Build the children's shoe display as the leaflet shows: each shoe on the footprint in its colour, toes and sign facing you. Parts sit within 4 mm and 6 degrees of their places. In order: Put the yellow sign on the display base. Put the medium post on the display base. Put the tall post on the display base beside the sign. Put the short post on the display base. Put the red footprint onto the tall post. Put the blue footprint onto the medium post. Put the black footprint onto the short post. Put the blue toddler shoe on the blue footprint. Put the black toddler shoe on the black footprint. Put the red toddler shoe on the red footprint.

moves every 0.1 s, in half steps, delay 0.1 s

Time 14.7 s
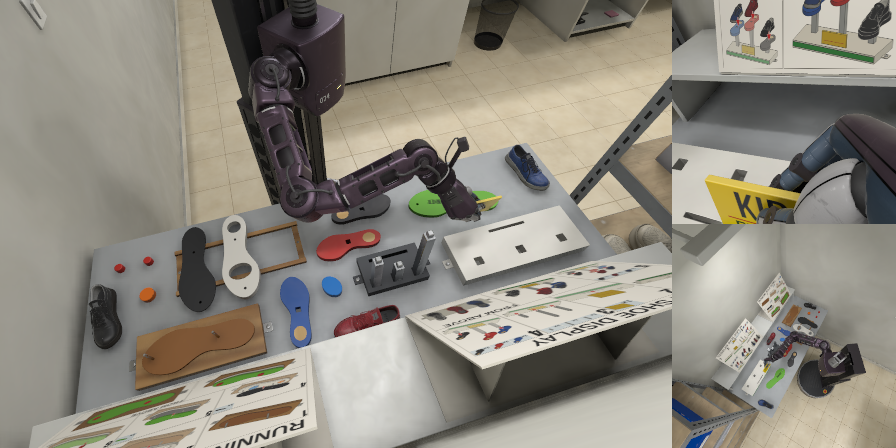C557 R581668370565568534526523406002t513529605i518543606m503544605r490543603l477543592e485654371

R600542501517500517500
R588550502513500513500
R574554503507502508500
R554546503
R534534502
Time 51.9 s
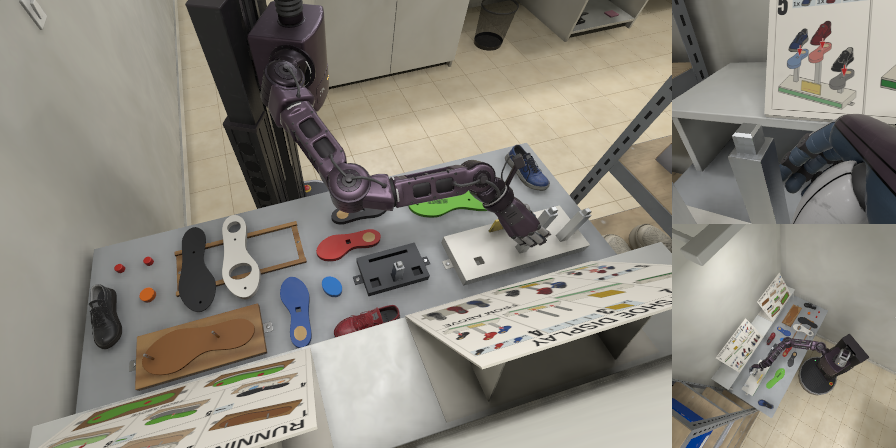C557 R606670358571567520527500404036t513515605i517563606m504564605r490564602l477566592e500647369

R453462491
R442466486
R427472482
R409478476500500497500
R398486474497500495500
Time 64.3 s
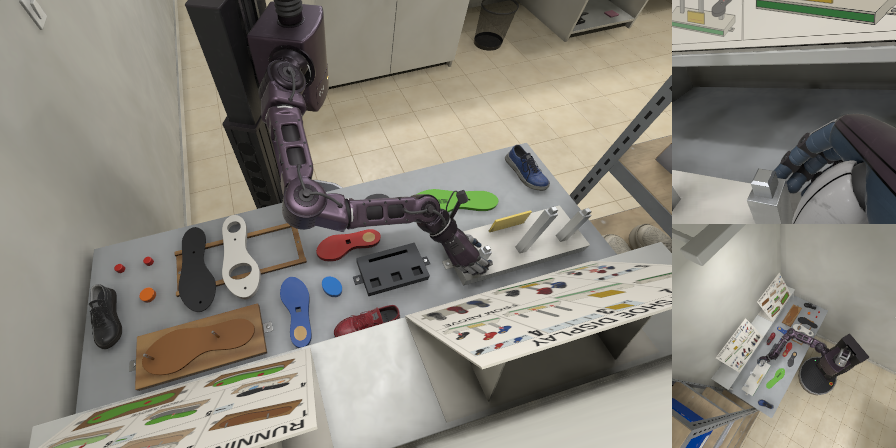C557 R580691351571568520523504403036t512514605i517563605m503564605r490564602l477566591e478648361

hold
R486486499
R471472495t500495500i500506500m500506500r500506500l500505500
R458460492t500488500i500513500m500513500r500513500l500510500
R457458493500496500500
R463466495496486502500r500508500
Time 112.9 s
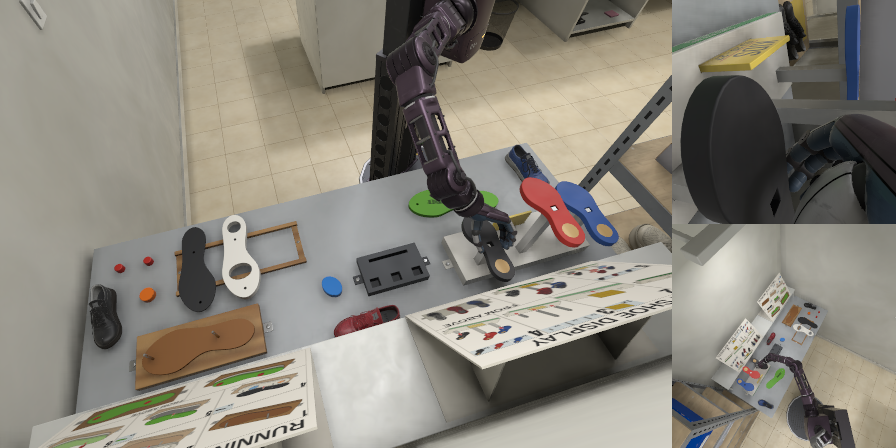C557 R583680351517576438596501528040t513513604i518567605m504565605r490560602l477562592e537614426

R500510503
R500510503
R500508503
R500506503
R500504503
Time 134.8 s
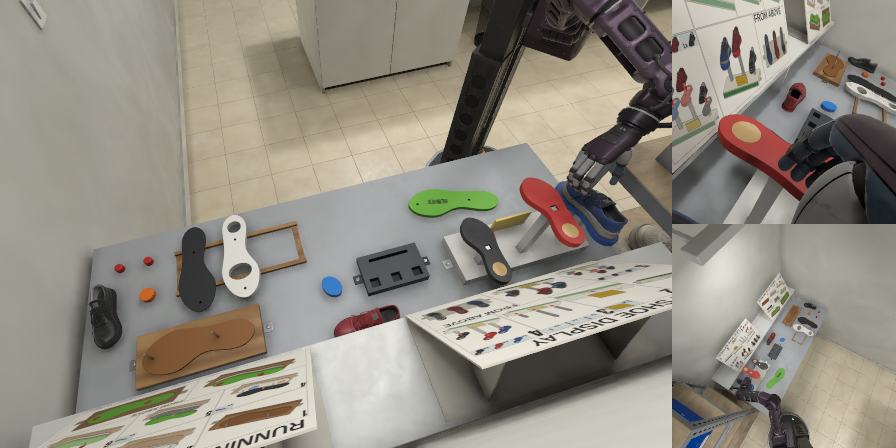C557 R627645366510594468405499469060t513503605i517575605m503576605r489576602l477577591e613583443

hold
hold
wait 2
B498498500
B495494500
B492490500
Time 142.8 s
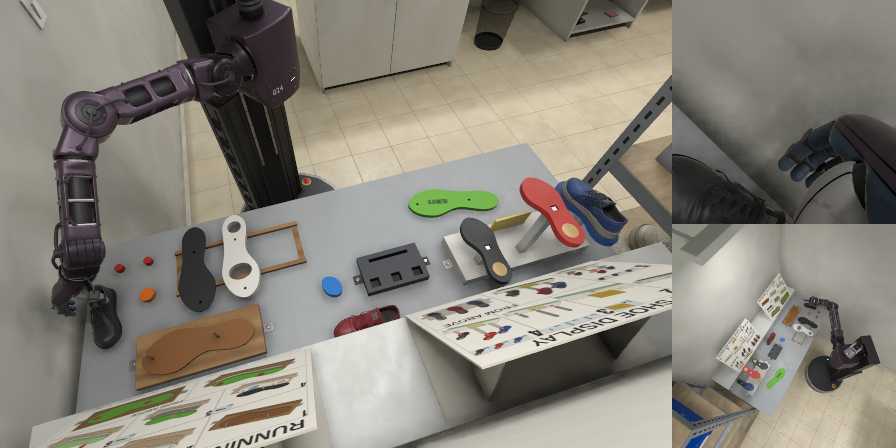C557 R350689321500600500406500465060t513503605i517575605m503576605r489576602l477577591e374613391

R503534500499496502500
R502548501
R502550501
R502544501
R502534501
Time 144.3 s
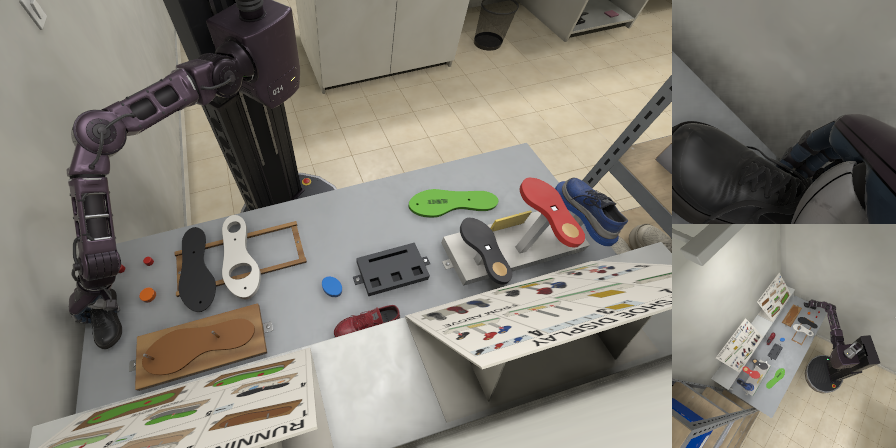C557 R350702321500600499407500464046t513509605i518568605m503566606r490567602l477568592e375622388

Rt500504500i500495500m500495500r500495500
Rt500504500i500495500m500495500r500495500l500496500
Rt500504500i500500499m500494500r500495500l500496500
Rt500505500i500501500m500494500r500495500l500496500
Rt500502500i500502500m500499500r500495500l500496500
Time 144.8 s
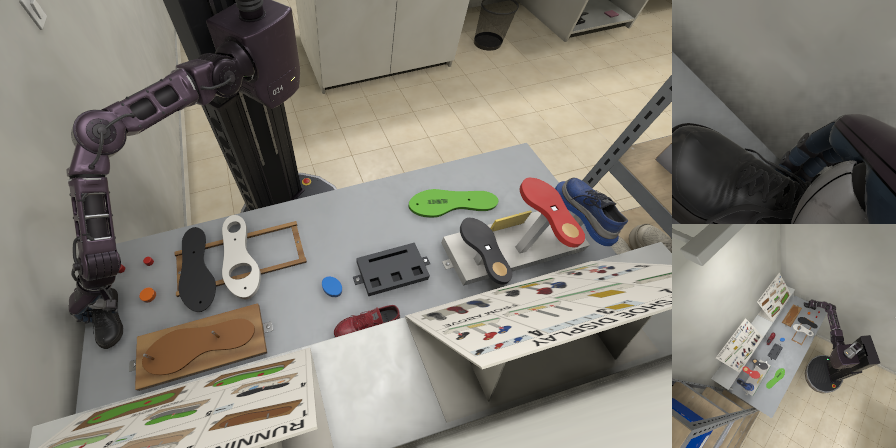C557 R350702321500600499407500464036t513513605i518563605m503561606r490560602l477563592e375622388

Rt500505499i500496500m500498499l500495500
Rt500510498i500493499m500497498r500499500
Rr500499500
Rt500510499i500495500m500496499r500498499l500498500
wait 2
Ri500496499r500499500
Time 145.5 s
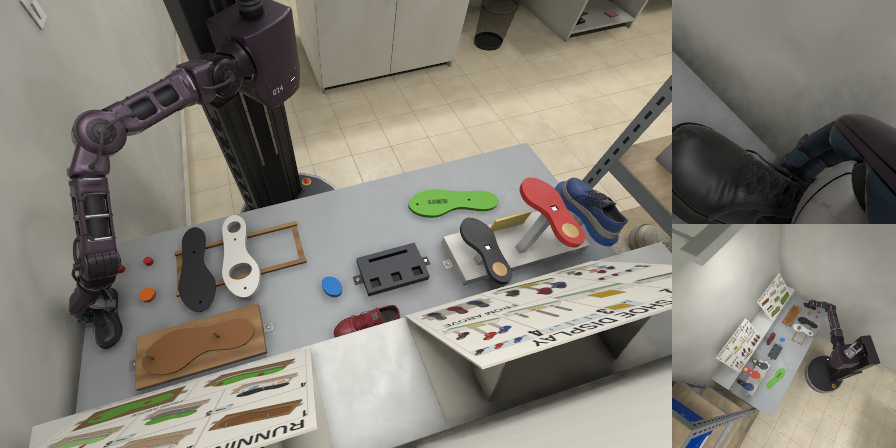C557 R350702321500600499407500464032t513516605i518561606m503559605r489558602l477556592e375622388

hold
R502488501
R502472501
R504452501500496500500
R509442502500486500500t500510498i500494499m501495499r500498500l500498500
R513432503499476502500
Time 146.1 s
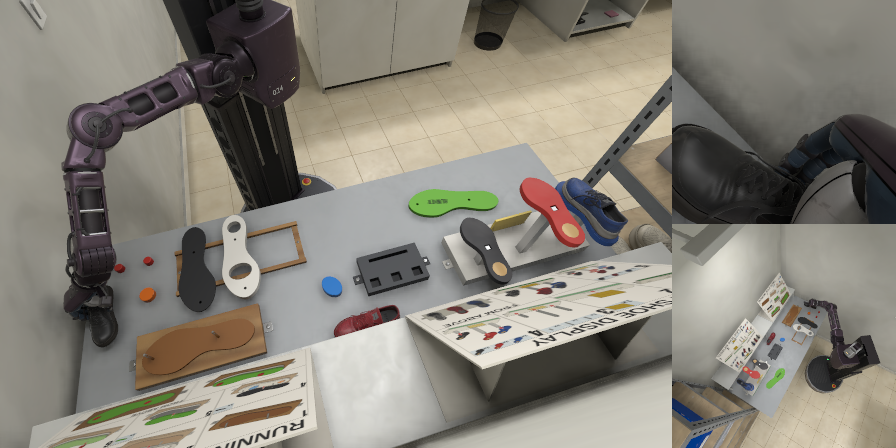C557 R351696321500600499408500462031t513517605i518560605m503559605r489558602l477556592e374618389

R519426502499468502500
R524420502499464502500e499436527
R530420501500462500500
R533422501500462500500m500496499r501498499
R536422500500462500500
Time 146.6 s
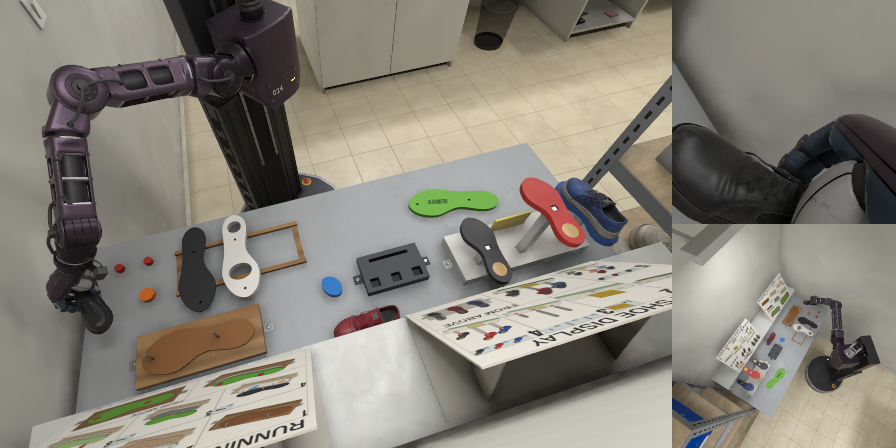C557 R357676321499600498424498435029t513517605i518559605m504558605r489556602l477555592e373600398

R540424501499460502500
R543426501499460502500
R546430501500462500500
R550432499500462500500
R553434501500462500500
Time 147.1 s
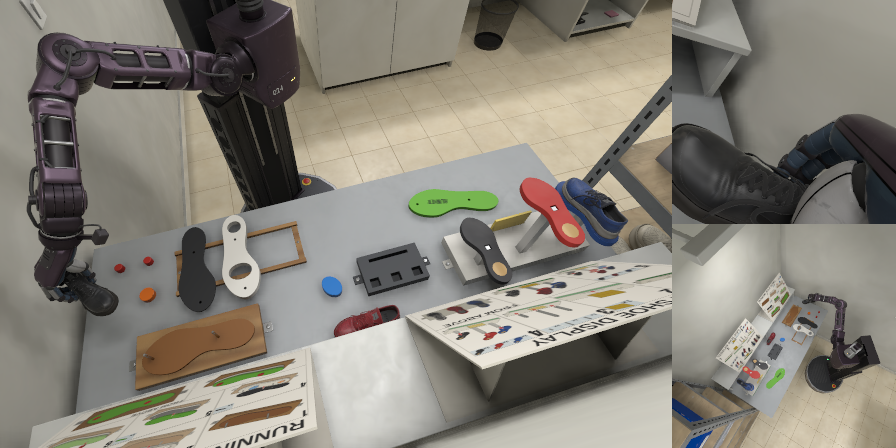C557 R367658321499600498450497413028t514517604i518559605m504557605r490556602l477555592e371592406

R556436501499462502500
R560440502500462500500
R563444502500460500500
R566448501500460500500
R568452501500462500500
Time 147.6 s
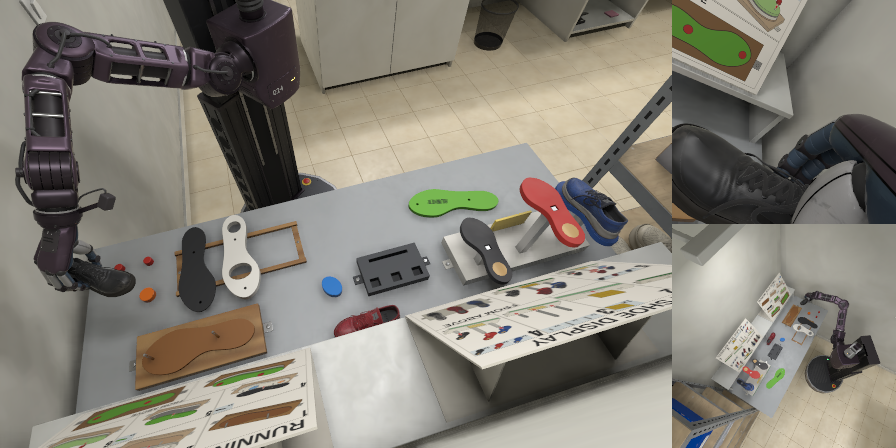C557 R380645321499600497479497402028t514517604i518559605m504557605r490556602l477555592e369591410

R573458502500462500500
R576462502500462500500e503504490
R577468503500462500500
R579474504500462500500
R579480504500462500500
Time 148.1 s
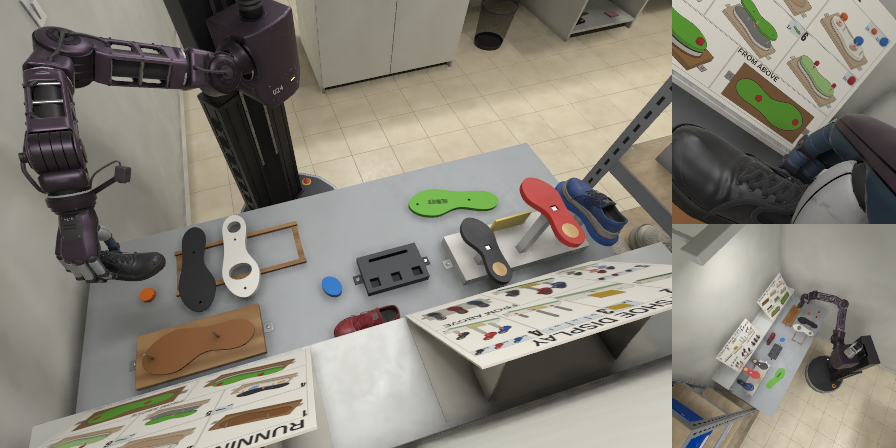C557 R400635321499600497515497401028t514518604i518559605m504557605r490556602l477555592e369592407

R576488505500464500500
R564492503500470500500
R547496502500480500500
R527496501498488499500
hold
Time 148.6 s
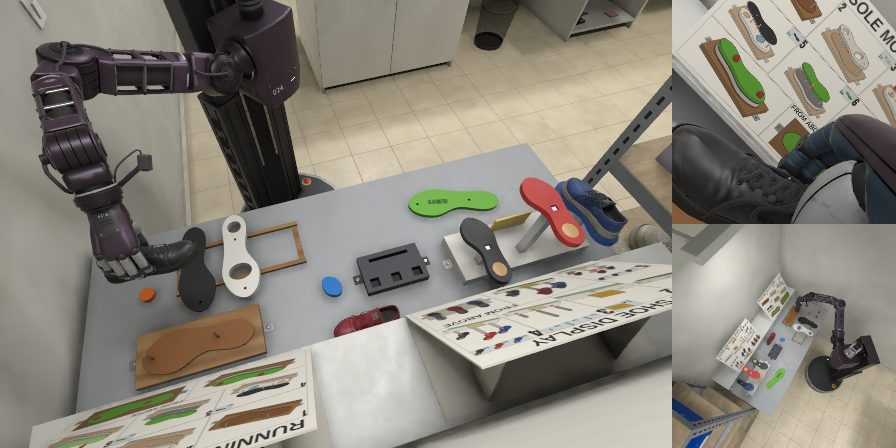C557 R413633321499600497536497407028t514518604i518559605m504557605r490556602l477555592e371595403

R505498504
hold
hold
B501500501
B506502509
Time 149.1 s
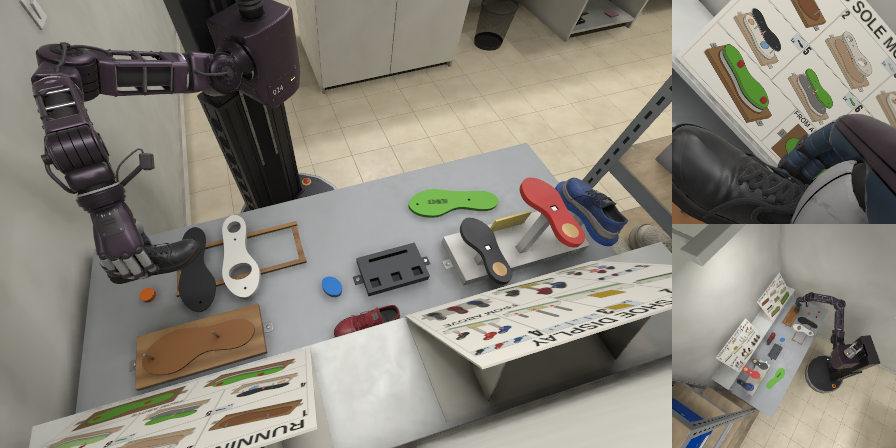C557 R414633322500600496538496407028t514518604i518559605m504557605r490556602l477555592e371596402

Rt499509498r499500500 B515505522
R508500499502500501500 B526509538
R513500497 B535513552
B542516563
B547518569
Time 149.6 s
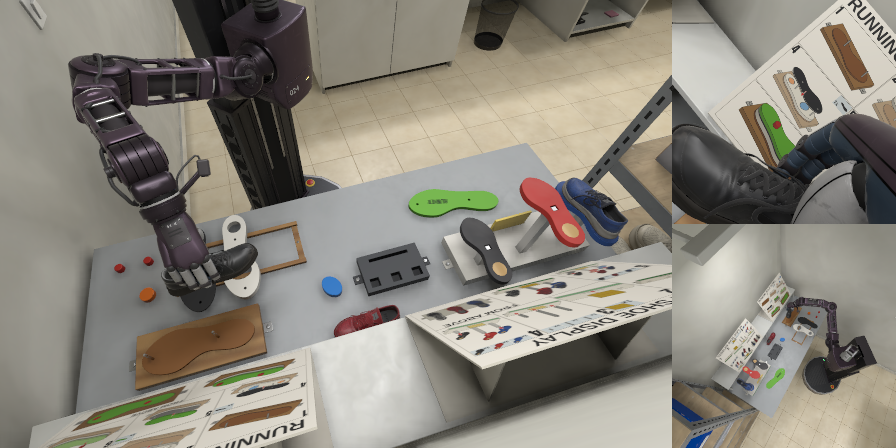C557 R455633316501600497551497414028t513518604i518559605m504557605r489556602l477555592e401596389

B548518571
B546517568
B540515561
B534513551
B525509538
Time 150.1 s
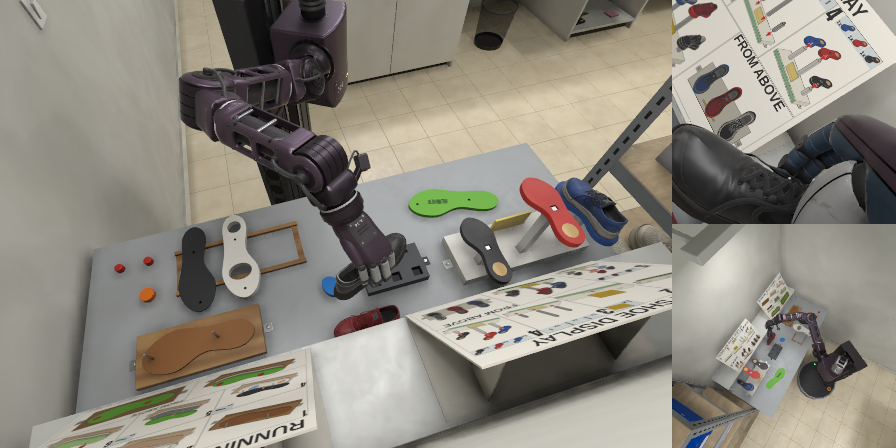C557 R515633318501600497569497427028t513518604i518559605m504557605r489556602l477555592e441596379

B514505522
hold
hold
hold
hold
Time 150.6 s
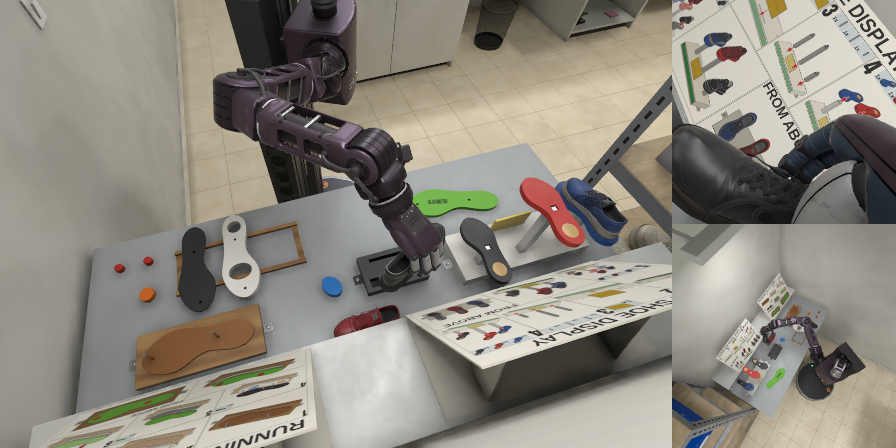C557 R528633321502600497573497431028t513518604i518559605m504557605r489556602l477555592e457596377

hold
hold
hold
hold
hold
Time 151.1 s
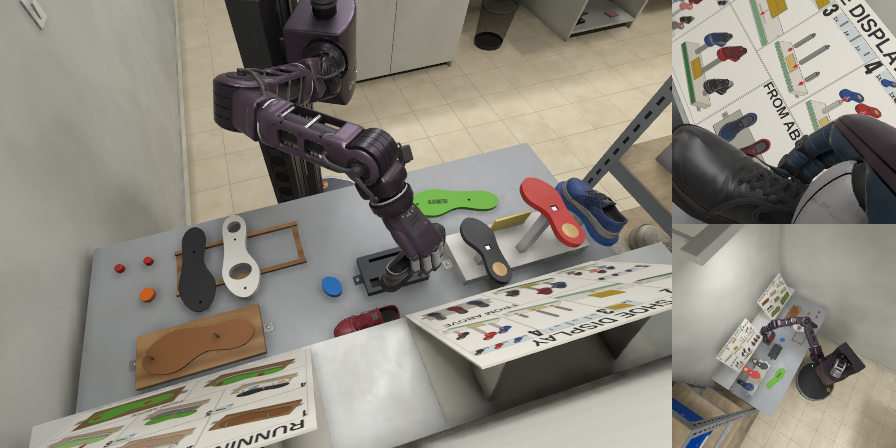C557 R529633321501600497573497431028t513518604i518559605m504557605r489556602l477555592e457596377

hold
R514500508500494500500
R527500517500486500500
R548504526500476500500
R560508533500468500500t499508499r501499500
R570514538500464500500
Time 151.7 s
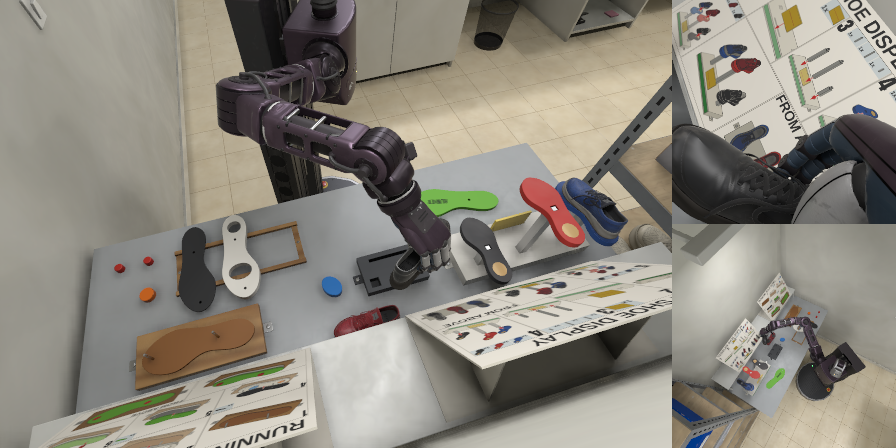C557 R535634325502600497580497440028t513518604i518559605m504557605r489556602l477555592e460599374

R571520539500462500500
R571526539502462501500
R570528538502462501500
R568532537500462500500
R567538538501460498500
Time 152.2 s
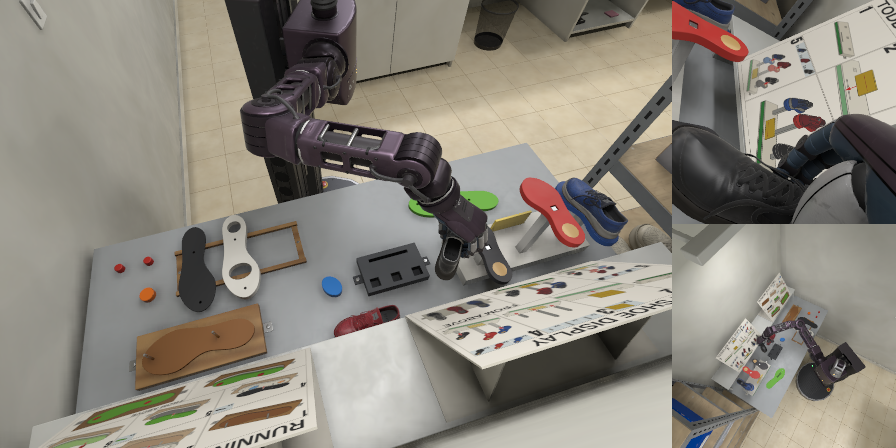C557 R551639333501600498594499466028t513517605i518558605m504557605r490556602l477555592e469604369

R562542537501460498500
R561546536501460498500
R558548534500462500500
R556552532500462500500
R555556531500462500500
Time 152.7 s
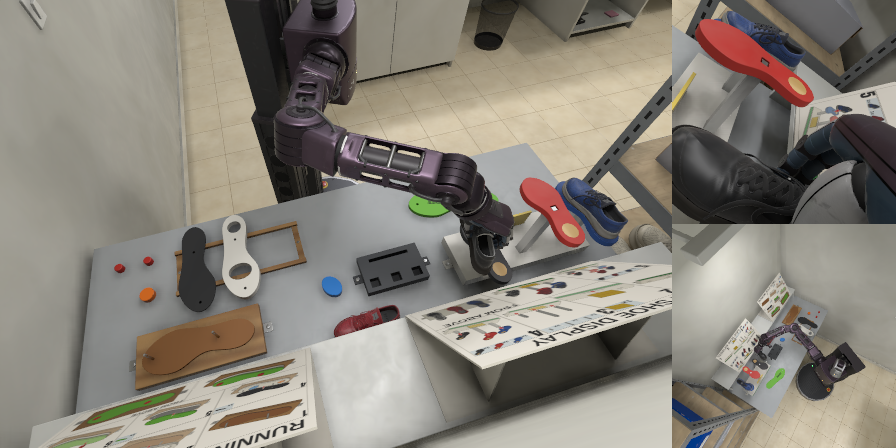C557 R568651342500600499600500503028t513517605i518558605m504557605r490556602l477555592e486607367

R553560533501462498500
R550566533501470498500
R547568530500480500500
R537558525
R525540517
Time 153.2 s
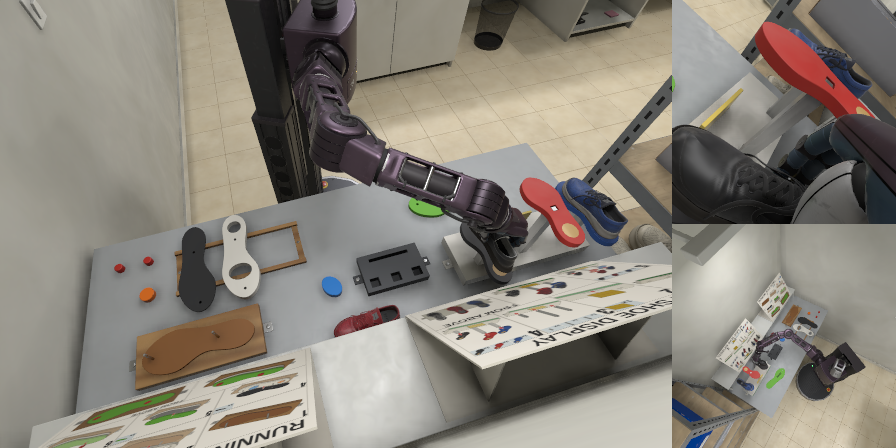C557 R581667349500600500596500528028t513517605i518558605m504557605r490556602l477555592e500612367

R511520512
hold
hold
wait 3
R496496502
hold
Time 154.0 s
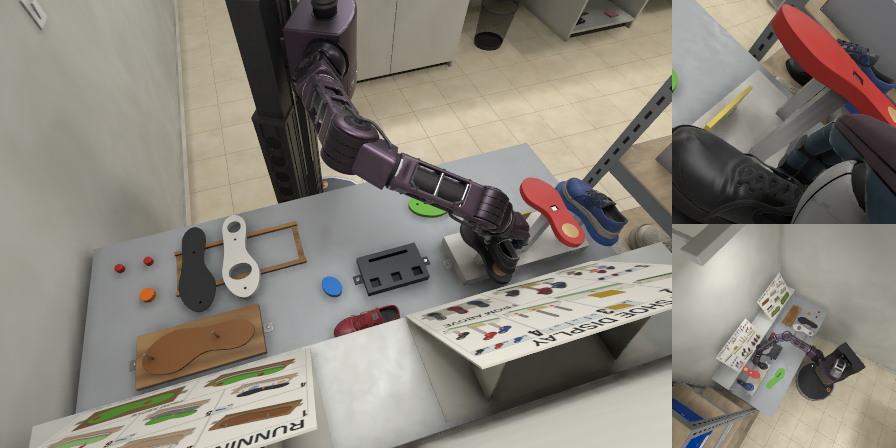C557 R583672351500600500596500528028t513517605i518558605m504557605r490556602l477555592e502613367

hold
Rt500509498
R499498504
hold
R497500503
R499506502500498500500
R499510502
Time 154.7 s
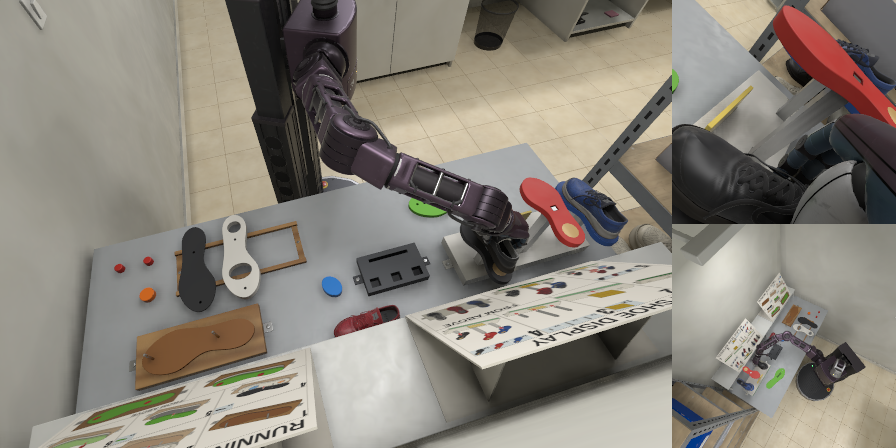C557 R583671351500600500596500528028t513517604i518559605m504557605r490556602l477555592e501613367

R497510503
R497508503
R497510503500500503500
R499510502
R500510503
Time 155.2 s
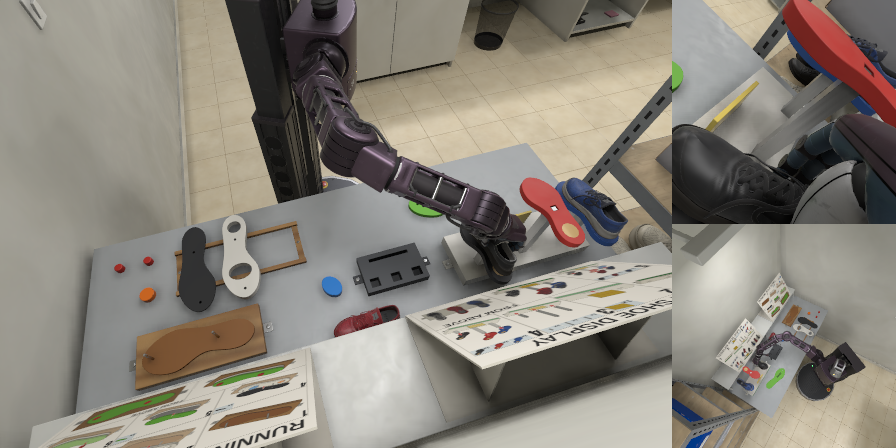C557 R582675351500600500596500529028t513518604i518559605m504557605r490556602l477555592e502614367

R500510503
R497508503
R497504503
R499498502
hold
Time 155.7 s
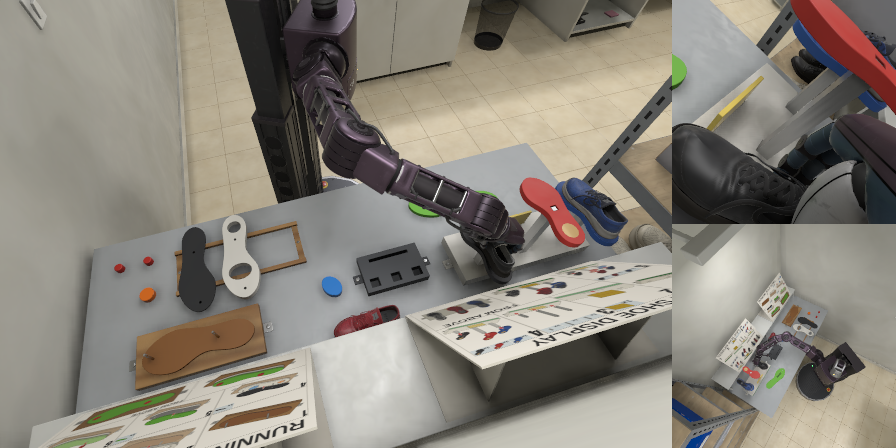C557 R583677351499600500596501529028t513518604i518558605m504557605r490556602l477555592e503615367

hold
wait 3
Rt501507499m500498499
R497498503t500503500i500499500m500499500
Rt500499500i500501500m500501500r500501500l500501500
Rt500497500i500503500m500503500r500503500l500503500
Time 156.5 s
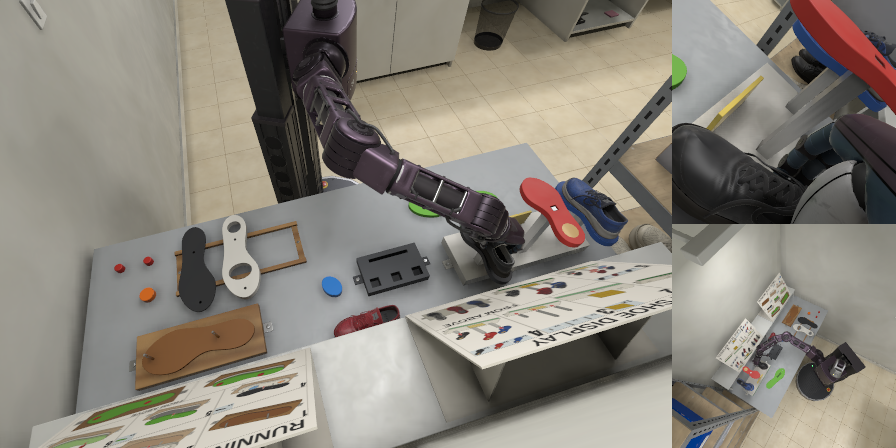C557 R582677351499600500596501529029t514517605i518559605m504557605r490556602l477554592e503615367

Rt500496500i500505500m500505500r500505500l500505500
Rt500487500i500515500m500516500r500517500l499518500
Rt499488500i500514500m500516500l500518499
Rr500513500l500514499
Rl501505499
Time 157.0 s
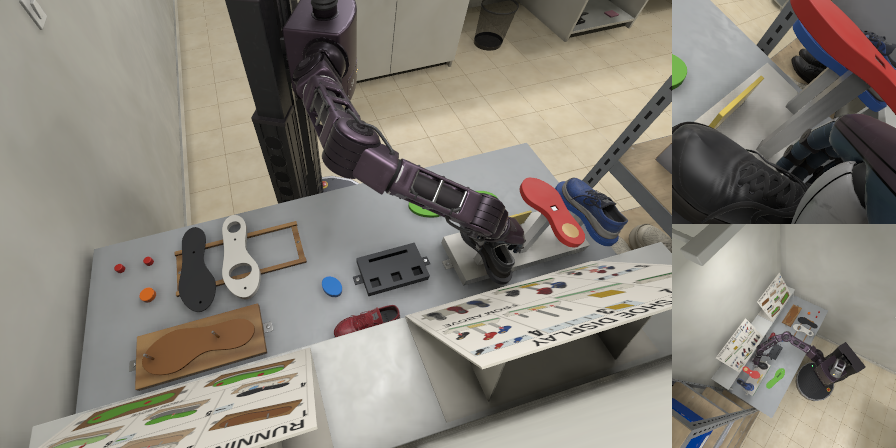C557 R582677351499600500596501529056t513505605i518573605m503573606r490572602l476572592e503615367

hold
Rl500502499
hold
hold
R500482503l500499500
R500466503
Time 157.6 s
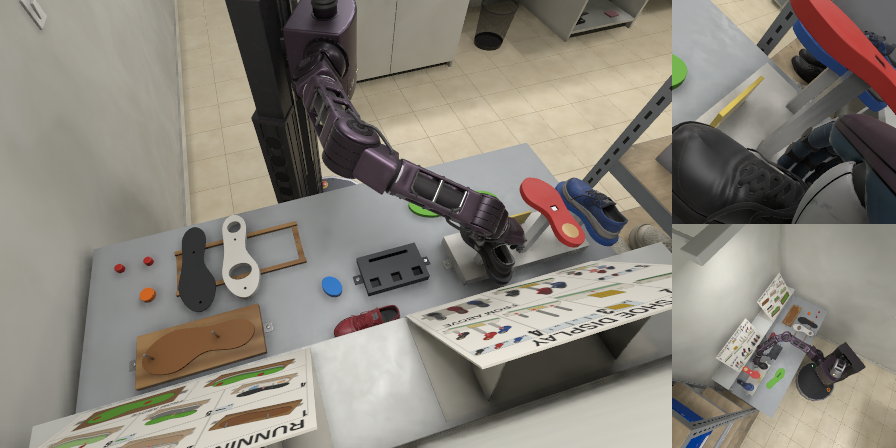C557 R582677351499600500596501529060t512502605i518575605m503576605r490575602l477577591e502614367

R499450502
R496442502
R492432504
R486424504501502498500
R478420505503510493500
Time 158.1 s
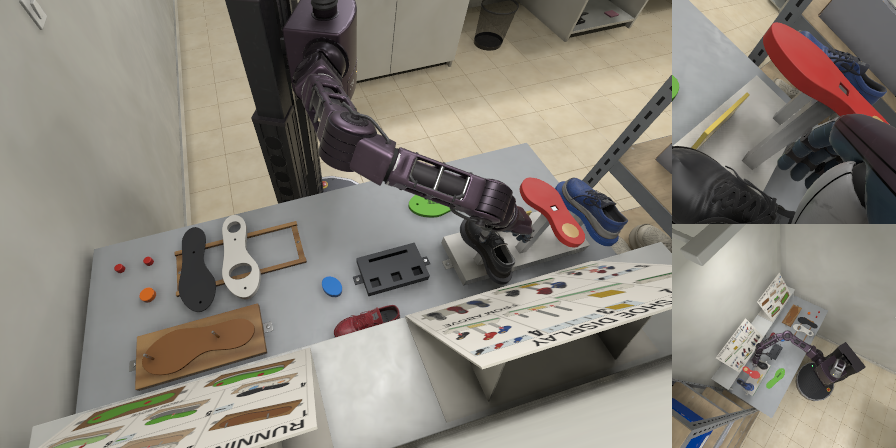C557 R582665351499600500596501529060t512502605i518575605m503576605r490576602l477576591e501610368

R472422506507520488500
R467426506511526483500
R464432507514528483500
R464440507513526484500
R465450508511522486500
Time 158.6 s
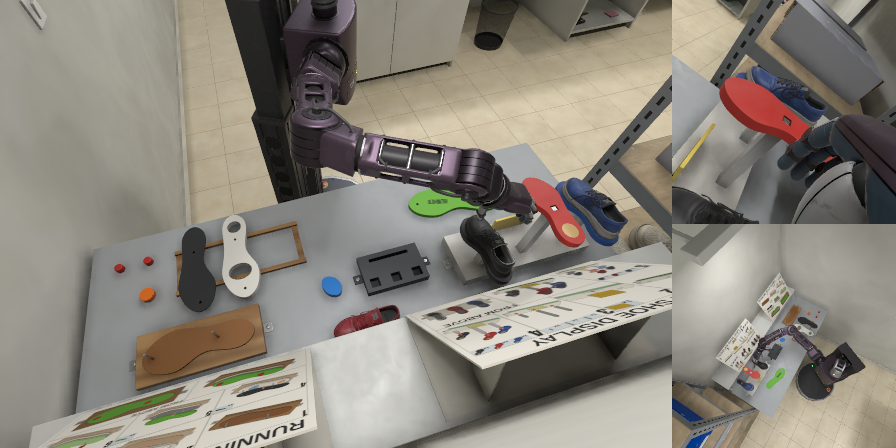C557 R574645352512599507599487510060t512503605i518575605m503576605r490576602l477576591e482608366

R471466507509516489500
R477482507506510492500
R488492506e483512499
Re494500501
R500498503502500501500
